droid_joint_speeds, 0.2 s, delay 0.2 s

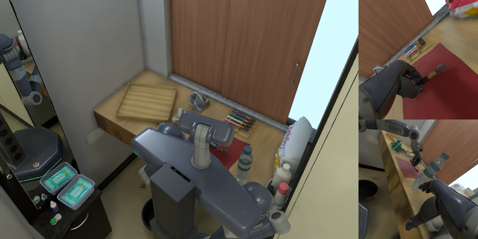R joints 25 -24 18 141 67 -108 -68, 248 -151 902, 18 25 -95, 54 78 31, 96, tips 15 -12 123, 21 106 124, 4 106 125, -13 107 122, -28 104 102. L joints 100 23 -108 122 5 -71 24, 436 234 847, 15 2 -99, -98 -11 -15, 10, tips 15 -34 124, 21 -59 125, 4 -59 125, -13 -57 121, -28 -55 109. Torso joints 553. Base. Camera -515 -427 2235, 50 49 -72, 69 -73 -1

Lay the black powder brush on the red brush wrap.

[0.00, 0.00, 0.00, 0.00, 0.00, 0.00, 0.00, 0.00, 0.000, 0.000, 0.000, 0.000, 0.000, 0.000, 0.000, 0.000, 0.000, 0.000, 0.000, 0.000, 0.000, 0.000, 0.000, 0.01, 0.23, -0.20, 0.00, -0.01, 0.11, 0.30, 1.00, 0.000, 0.000, 0.000, 0.000, 0.000, 0.000, 0.000, 0.000, 0.000, 0.000, 0.000, 0.000, 0.000, 0.000, 0.000, 0.000, 0.000, 0.000, 0.00]
